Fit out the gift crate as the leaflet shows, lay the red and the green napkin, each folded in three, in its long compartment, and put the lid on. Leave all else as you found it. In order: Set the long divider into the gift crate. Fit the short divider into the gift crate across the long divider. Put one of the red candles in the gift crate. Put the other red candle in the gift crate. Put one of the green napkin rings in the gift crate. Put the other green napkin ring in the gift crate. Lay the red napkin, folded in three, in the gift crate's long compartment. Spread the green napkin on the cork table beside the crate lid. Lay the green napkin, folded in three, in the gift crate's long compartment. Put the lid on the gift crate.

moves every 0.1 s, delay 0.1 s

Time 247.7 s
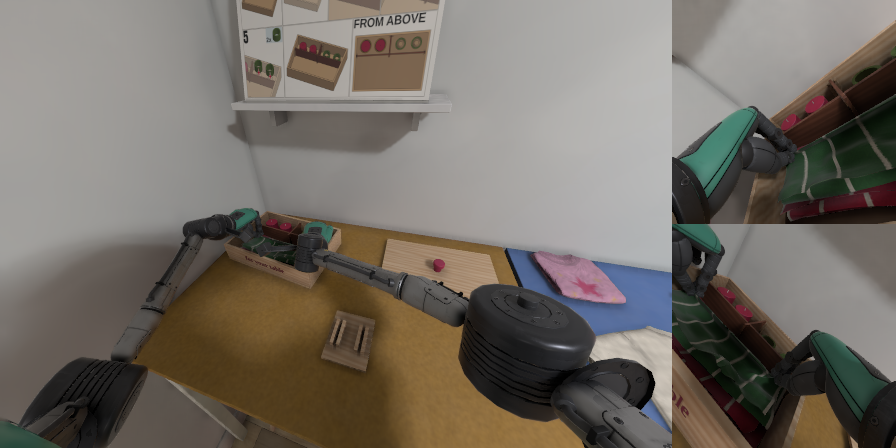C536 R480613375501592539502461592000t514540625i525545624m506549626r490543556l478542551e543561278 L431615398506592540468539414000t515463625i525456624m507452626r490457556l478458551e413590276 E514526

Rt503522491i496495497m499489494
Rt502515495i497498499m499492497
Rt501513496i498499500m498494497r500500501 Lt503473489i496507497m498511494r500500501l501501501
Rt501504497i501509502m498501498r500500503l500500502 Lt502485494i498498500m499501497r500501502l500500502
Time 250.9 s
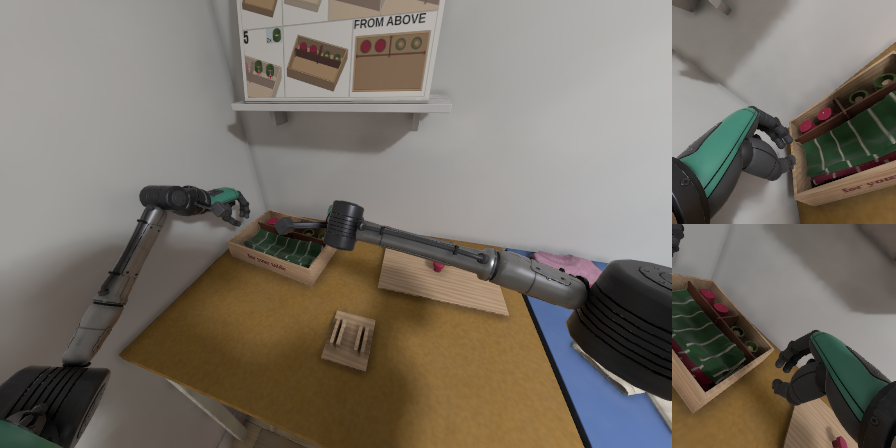C536 R497591359501595531502469595016t515531624i523562625m506562625r490540566l478539560e572553278 L427591384502595532468531411016t515468624i523438626m506437626r490460566l479461559e404587272 E514526

R529498488500502500500 L536500494498501500500m500489500
R541498483499503500500e537498484 L545502492498502500500
R551497478499503500500e545496477 L550501491497502501500
R557496476500503500500e549496470 L553501490497502501500
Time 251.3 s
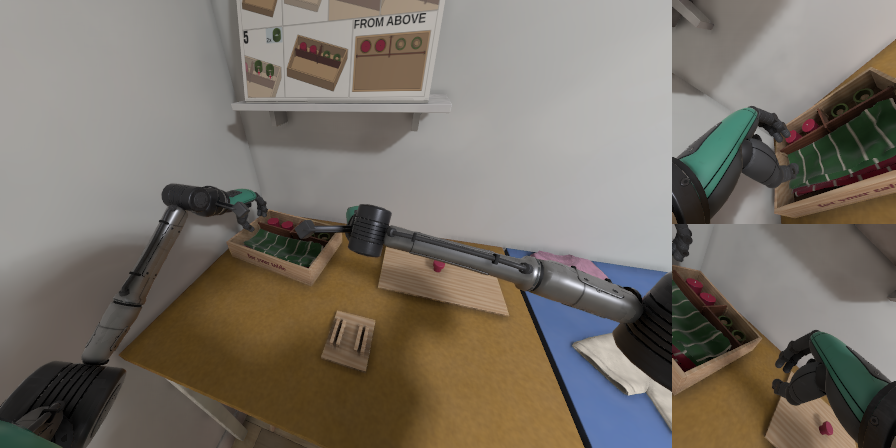C536 R510590353501595531505469595016t515531624i523562625m506562625r490540566l478539560e584554274 L442591381503596529466529411042t515482624i523425626m506424626r490460566l479461559e408589274 E514526

R559496475500503500500e548497465 L553501490497502500500
R559496475500504500500e545496461 L553502490497502500500
R559496475499504500500e542494457 L553502491497501500500
R559496475499503500500e539492453 L553502491497501500500
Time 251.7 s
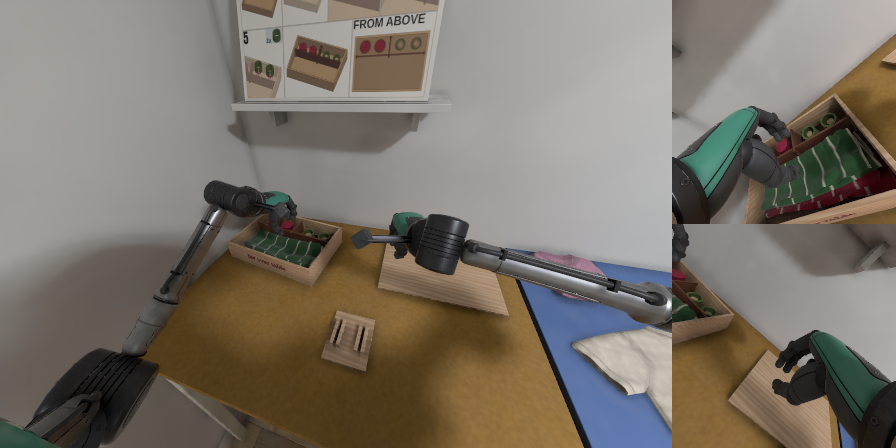C536 R534588343503595532510468594016t515531624i523562625m506562625r490540566l478539560e604552260 L464592377503597525463524410043t515483624i523424626m506424626r490460566l479461559e417591278 E514526

R560496475499503499500e535491450 L553502490497502500500
R560495475500504499500e530489447 L553502490497502501500
R559495475500504500500e525486445 L553501490497502501500
R558496475500504500500 L553502490497502500500
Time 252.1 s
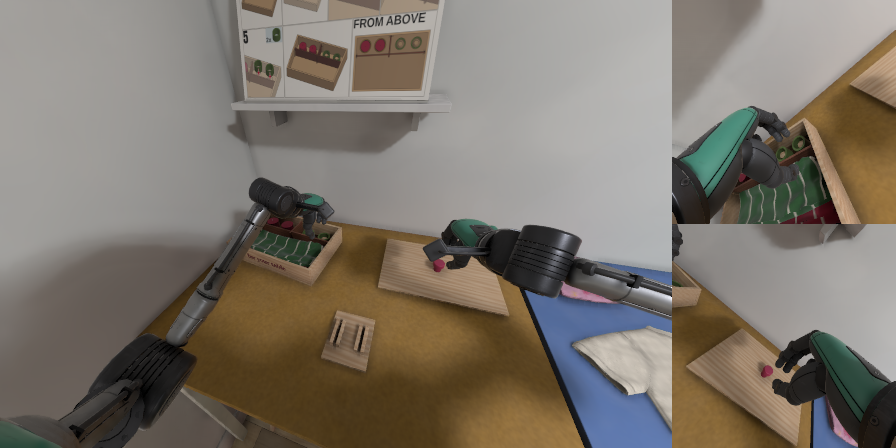C536 R559587333505595531514469594016t515531624i523562625m506562625r490540566l478539560e618549239 L486593373503598521461520410043t515483624i523424626m506424626r490460566l479461559e428591283 E514526

R559497475500504500500 L553502491497502500500
R559495475500503500500 L553502491497502500500
R559495475500503500500 L553501491497502500500e525487513
R559495475500504500500 L553501490497502500500e517479518
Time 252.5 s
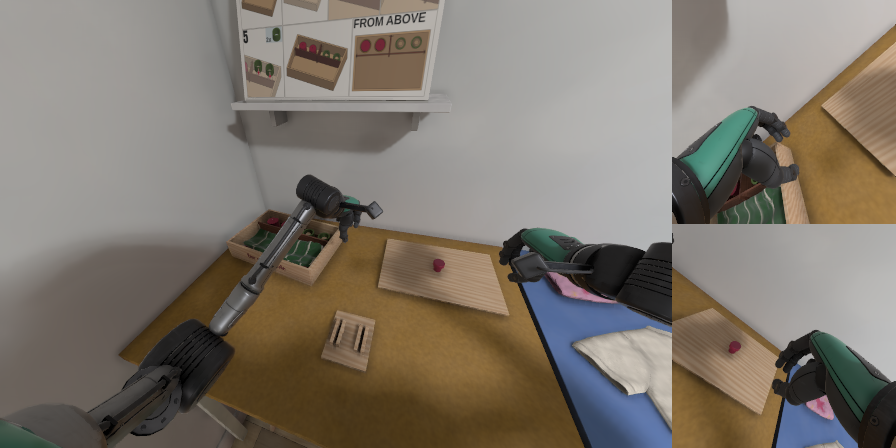C536 R584585322506595531519468593016t515531624i523562625m506562625r490540566l478539560e625543214 L509593368503599516458516410043t515483624i523424626m506424626r490460566l479461559e442590287 E514526

R558496475500504500500 L552500491497501500500e514474521
R558496476500504500500 L552501491497501500500e519473519
R555496477500503500500 L551502491497501500500e527479512
R545496481500503500500 L550505491497502499500e534486503
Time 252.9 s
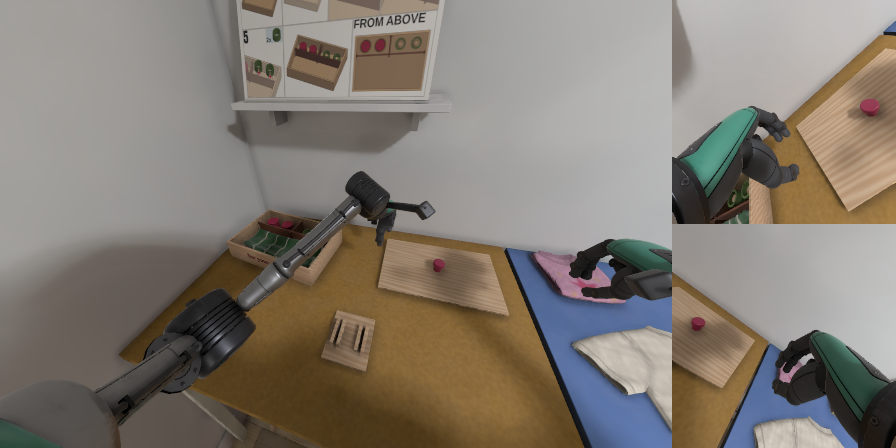C536 R608583312508595530524469592016t515531624i523562625m506562625r490540566l478539560e624537194 L531594364502599512456512411043t515483624i523424626m506424626r490460566l479461559e450580296 E514526

R532498486 L547509491498502499500e536490498
R520498491 L541513492498502500500
R513499494500501500500 L537518492498501500500e527490497
R510499496 L532520493498501499500e520487500
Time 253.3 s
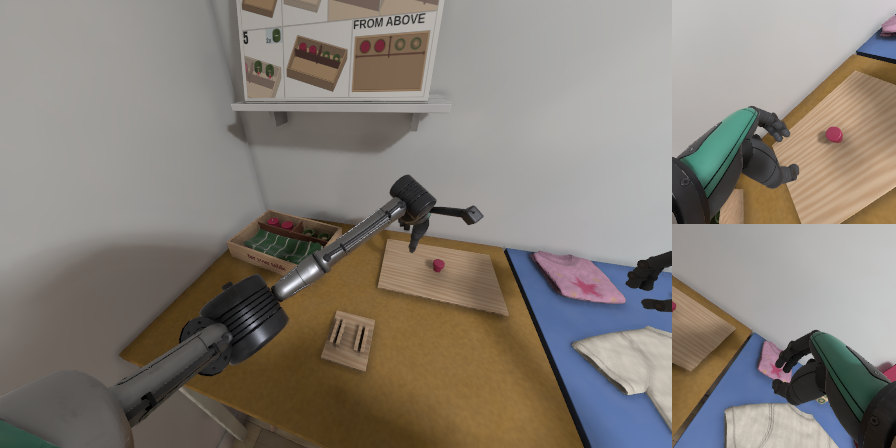C536 R623582305508595530526469591016t515531624i523562625m506562625r490540566l478539560e621535185 L550598361502600508454508412043t515483624i523424626m506424626r490460566l479461559e465574296 E514526

R509499497500501500500 L529520493498501499500e517485501
R506499498 L524518495e516486500
L519515495499501500500e514489499
L511508497e508493500
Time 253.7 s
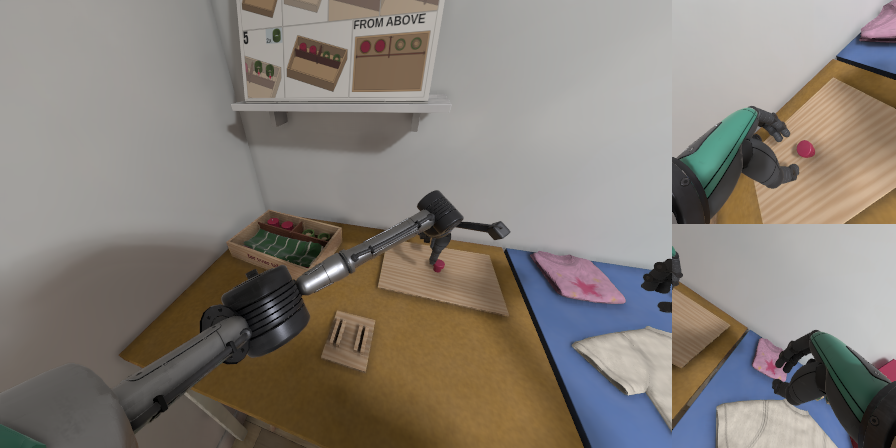C536 R626582304508595530527469591016t515531624i523562625m506562625r490540566l478539560e621534183 L563607358502600505453506412043t515483624i523424626m506424626r490460566l479461559e473569296 E514526

hold
hold
hold
hold
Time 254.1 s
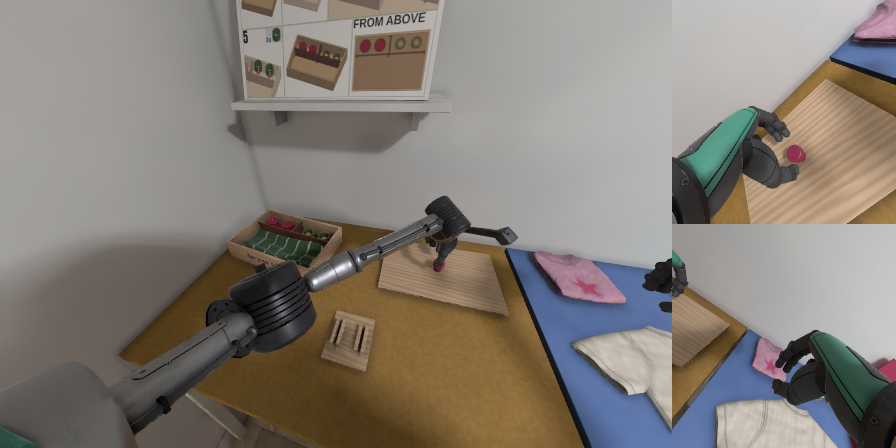C536 R626582304509595530527469591016t515531624i523562625m506562625r490540566l478539560e621534183 L566608357502600505452505412043t515483624i523424626m506424626r490460566l479461559e475566296 E514526

L500500500
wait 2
L501508500e500499500
L501515500e500498501
L500518500e499498501
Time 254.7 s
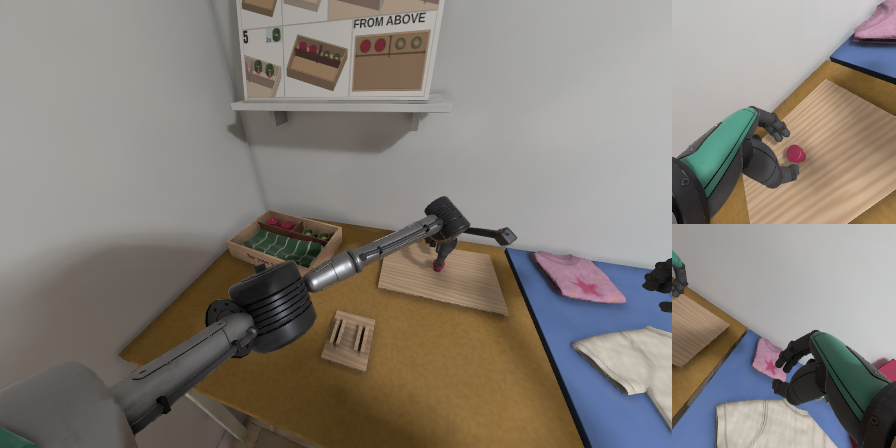C536 R626582304509595530527469591016t515531624i523562625m506562625r490540566l478539560e621534183 L566610357503600505452505412043t515483624i523424626m506424626r490460566l479461559e475566296 E514526

L500516500e499498501
L500510500e499498501
hold
R500499499
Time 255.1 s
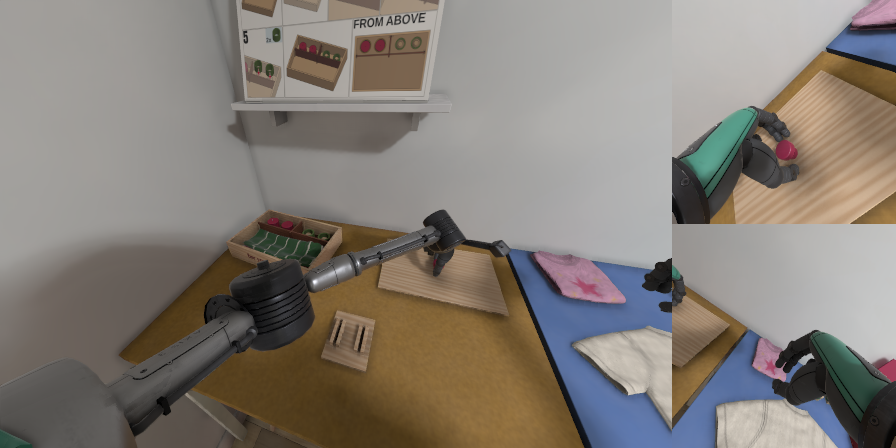C536 R626582304509595530527469591016t515531624i523562625m506562625r490540566l478539560e621534183 L566616357502600505452505412043t515483624i523424626m506424626r490460566l479461559e475566296 E514526

hold
Lt500497500i500503500m500503500
Lt500494500i500505500m500506500
Li500505500
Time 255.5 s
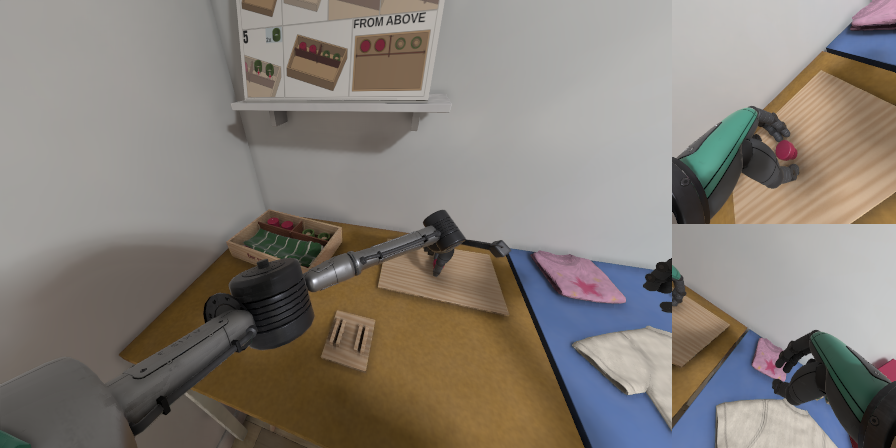C536 R626582304509595530527469591016t515531624i523562625m506562625r490540566l478539560e621534183 L566616357502600505452505413043t515482624i523425626m506424626r490460566l479461559e475565296 E514526

Lt500495500i500506500m500506500
Lt500496500i500506500m500506500
Lt500496500i500506500m500506500
Lt500496500i500506500m500506500
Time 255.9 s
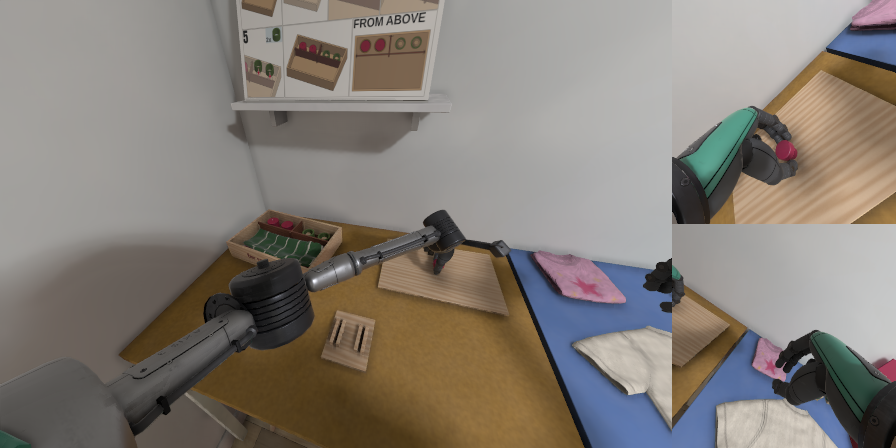C536 R626582304509595530527469591016t515531624i523562625m506562625r490540566l478539560e621534183 L566616357502600505452505413029t515476624i523432626m506432626r490460566l479461559e475565296 E514526

Lt500496500i500506500m500506500
Lt500501500i500506500m500506500
Lm500506500
Li500501500m500506500
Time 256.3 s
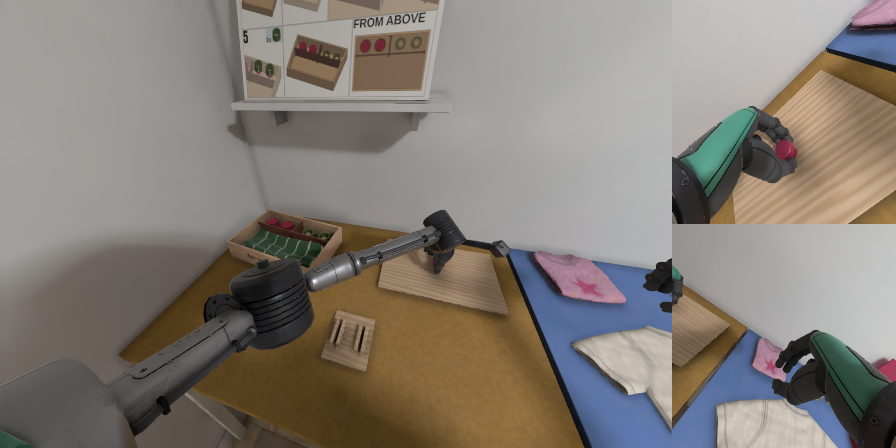C536 R626582304509595530527469591016t515531624i523562625m506562625r490540566l478539560e621534183 L566616357502600505452505413020t515474625i524438626m506439626r490460566l479461559e475565296 E514526

Lm500506499
Lt501492498i500505498m500503498
Lt502481495i499510497m499506496r500500497l500500498
Lt502473492i498513495m499510494
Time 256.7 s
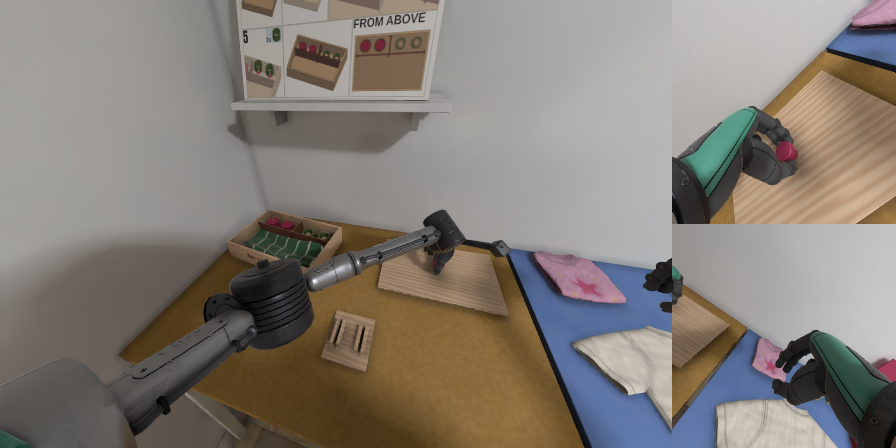C536 R626582304509595530527469591016t515531624i523562625m506562625r490540566l478539560e621534183 L566616357502600505452505413019t515476624i524440626m507444626r490460566l479461559e475565296 E514526

Lt502479494i498510496m499509495r500500497l501500497
L499497500r500500497l501499497
L500488500r500500497e497493504
L500477500i498510497r500500497l500500498e496485508
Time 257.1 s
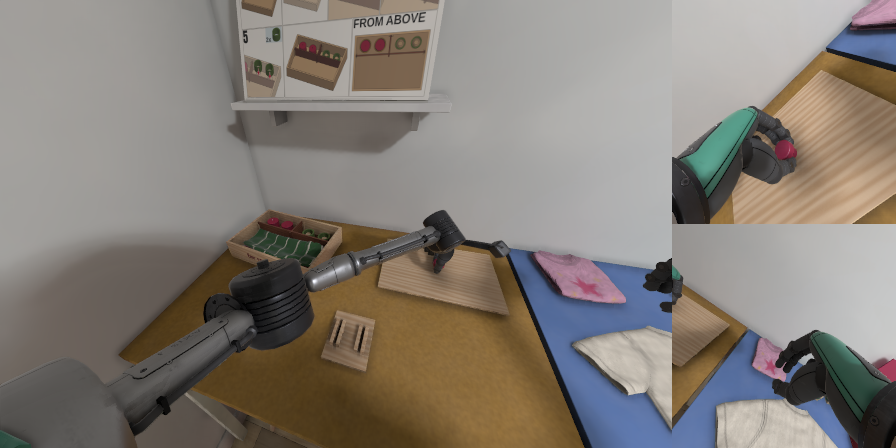C536 R626582304509595530527469591016t515531624i523562625m506562625r490540566l478539560e621534183 L566616357502600505452505413014t515472624i524442625m506444625r490460563l479461556e475565296 E514526

L500469500t502481494i498511496m500510495r500500497l500500498e495478510
L500464500t502479493i497513495m500511495l500500498e495473511
L500458499t502476492i496515494m499512494r500499497l500499498e496474509
L497457500t502475491i496516494l500499498e494480507
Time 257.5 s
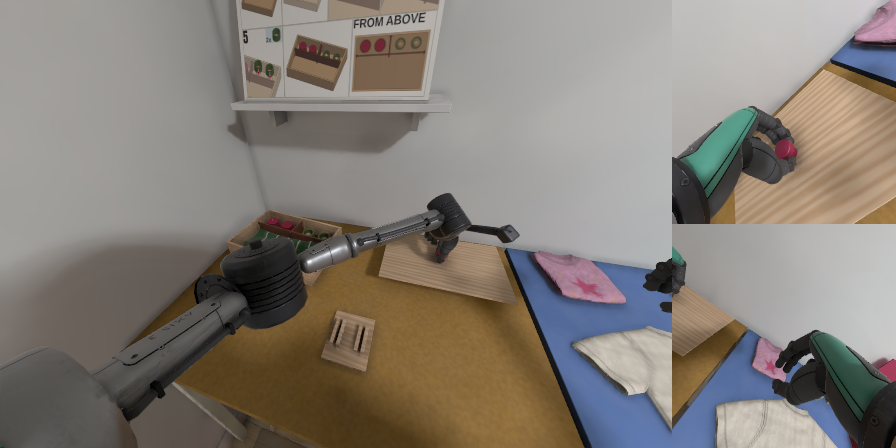C536 R626582304509595530527469591016t515531624i523562625m506562625r490540566l478539560e621534183 L566605357502600505452505413013t515471623i525441625m507444625r490460559l479460553e473557300 E514526

L484468504r500499498e482489508
L469482509500501500500r500499499l500499499e468498511
L458492512e459503511
L456497512499502499500e458505509
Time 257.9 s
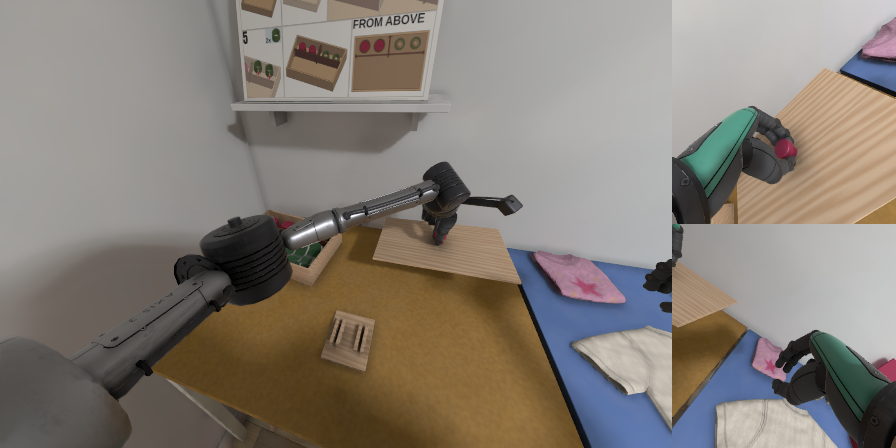C536 R626582304508595530527469591016t515531624i523562625m506562625r490540566l478539560e620534183 L560593359502600505452506413011t515470623i524441625m505446624r490459557l478459552e466552304 E514526

L456499512499502500500r500499499e459505506
L456500512500502500500e460504503
L456499512e462503501
L456499511500502500500e463502499
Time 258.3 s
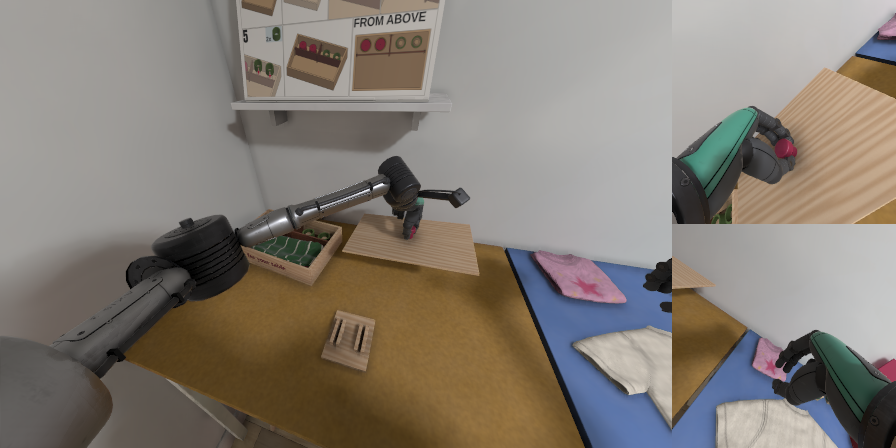C536 R626582304509595530527469591016t515531624i523562625m506562625r490540566l478539560e621534183 L541592363503600505450505414011t515469623i524441625m505446624r490458556l478458551e449554307 E514526

L456500511e465502498
L456499512499501500500t502477492i496518493r499499499e466500496
L457499512499501500500e467500495
L457499511500502500500e469499494
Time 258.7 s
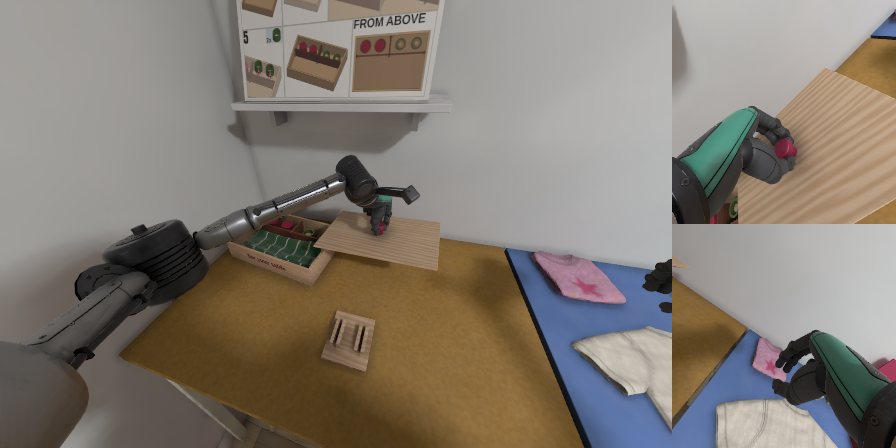C536 R626582304509595530527469591016t515531624i523562625m506562625r490540566l478539560e621534183 L523593369503600504448505415011t515469623i524441625m505446624r490458556l478458551e433555306 E514526

L457499511500502500500
L456497512500502500500
L456499512
L456500512499501500500
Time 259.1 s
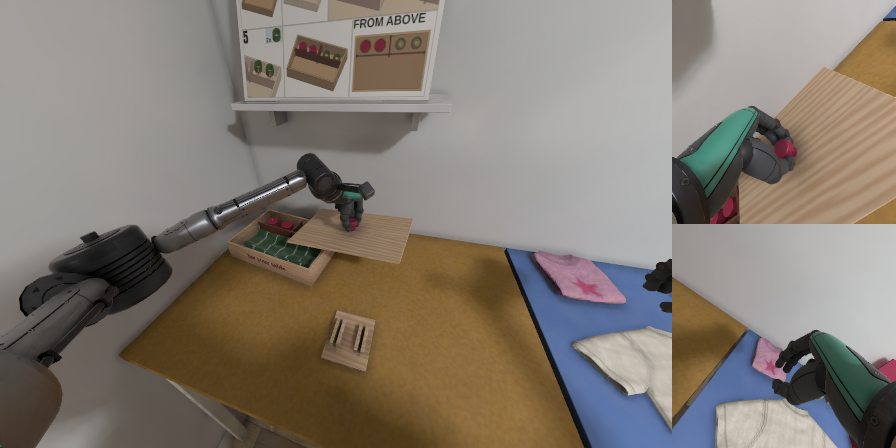C536 R626582304509595530527469591016t515531624i523562625m506562625r490540566l478539560e621534183 L505593374503600504446505416011t515469623i523441626m505446624r489457556l478458551e420555302 E514526

L457499512499501500500
L457499511500502500500
L457499511e479495490
L456499511500501500500e481494490
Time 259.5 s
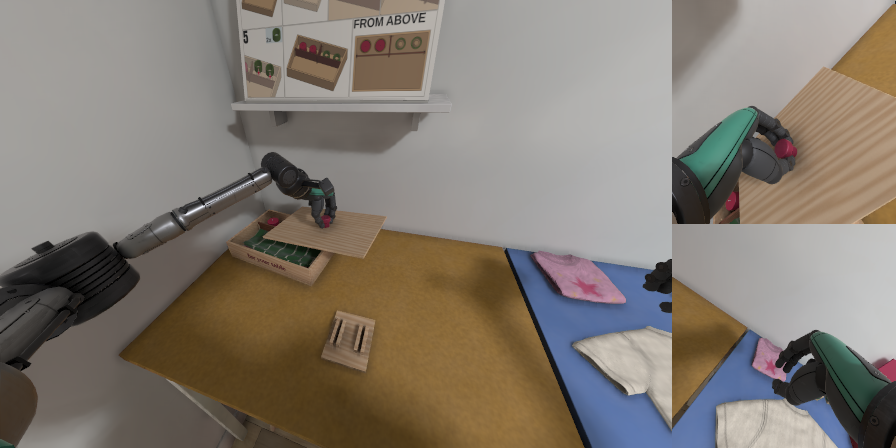C536 R626582304509595530527469591016t515531624i523562625m506562625r490540566l478539560e621534183 L487593379503600503444504417011t515469623i523441626m505446624r489457556l478458551e411555298 E514526

L456498512500501500500t502477492m500509495e484495491
L457499511500502500500e486497492
L457500511500502500500
L460502511
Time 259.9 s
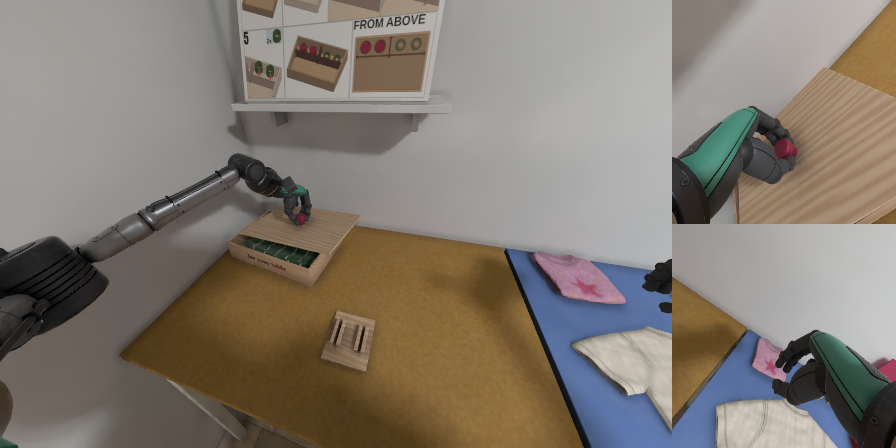C536 R626582304509595530527469591016t515531624i523562625m506562625r490540566l478539560e621534183 L469593384503600503442504418011t514469623i523441626m505446624r489457556l478458551e404553294 E514526

L472509508500501500500
L486515503
L495512501
hold
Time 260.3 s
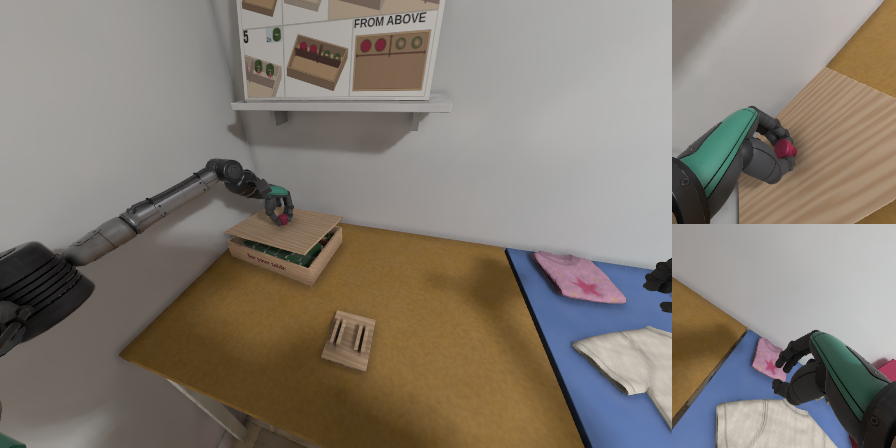C536 R626582304509595530527469591016t515531624i523562625m506562625r490540566l478539560e621534183 L457597387503600503441504419011t514469623i523441626m505446624r489457556l478458551e401554292 E514526

hold
hold
Lt502477492i497519492
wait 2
L500501499502499501500
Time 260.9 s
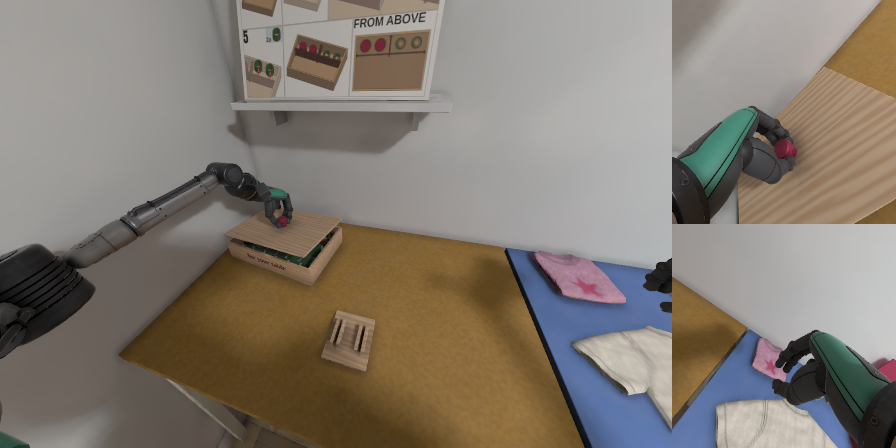C536 R626582304509595530527469591016t515531624i523562625m506562625r490540566l478539560e621534183 L456598387503600503441504419011t514469623i522441625m505446624r489457556l478458551e401554292 E514526

L500503499503498502500
L500505498505497502500
L501505498506497502500
L501505498505498502500
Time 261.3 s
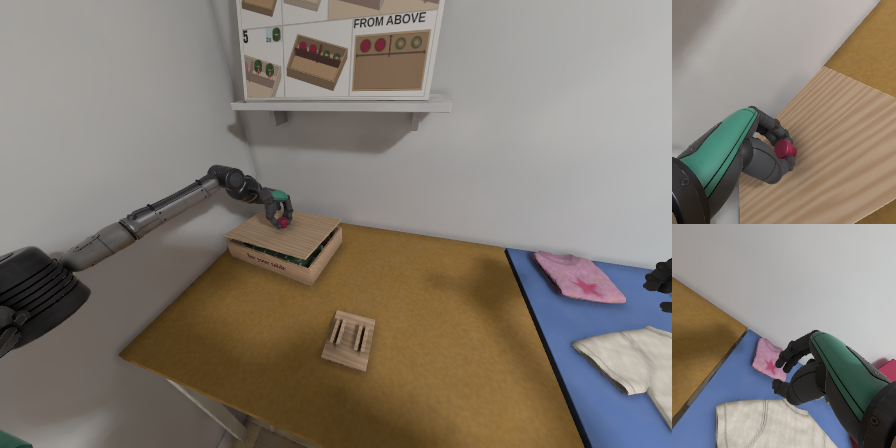C536 R626582304509595530527469591016t515531624i523562625m506562625r490540566l478539560e621534183 L456599387501600507443506418011t514469623i522441625m505446624r489457556l478458551e400555291 E514526

L500503498503499502500t501478493
hold
L500499500501500500500
hold
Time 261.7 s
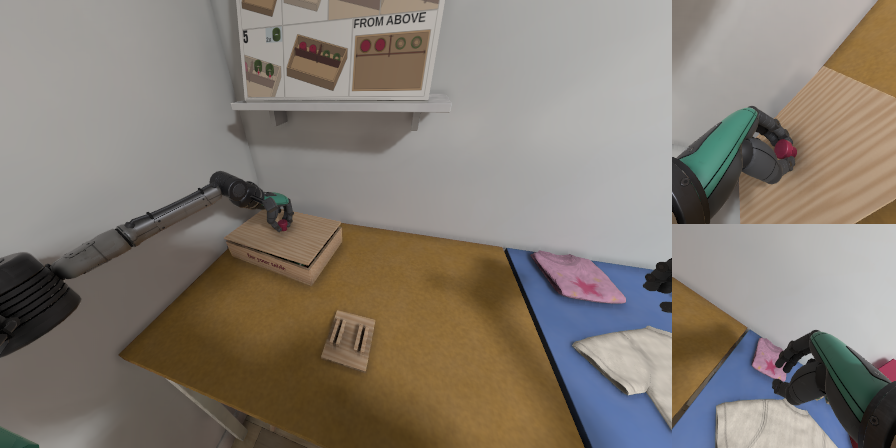C536 R626582304509595530527469591016t515531624i523562625m506562625r490540566l478539560e621534183 L456601386498599512444509418011t514470623i522441625m505446624r489457556l478458551e398555289 E514526

hold
hold
L500503500
L500508500501500501500
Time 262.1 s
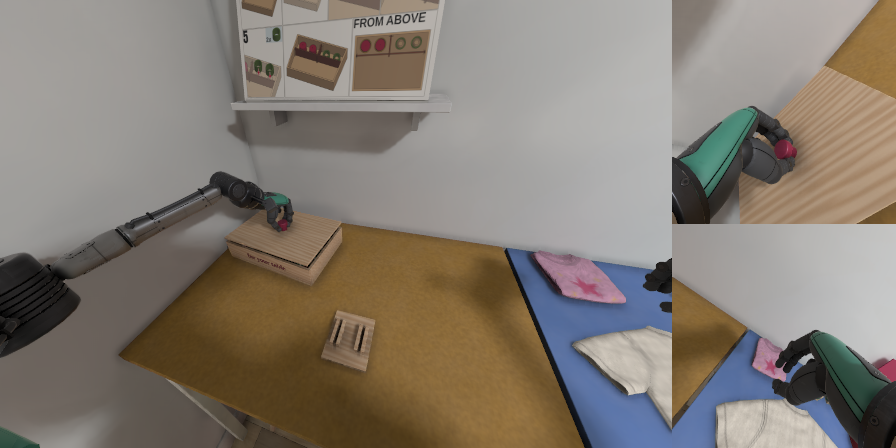C536 R626582304509595530527469591016t515531624i523562625m506562625r490540566l478539560e621534183 L456601387498599513444510418011t513470623i522441625m505445624r489457556l478458551e398555289 E514526

L500510500
L500508500
L500505500
hold
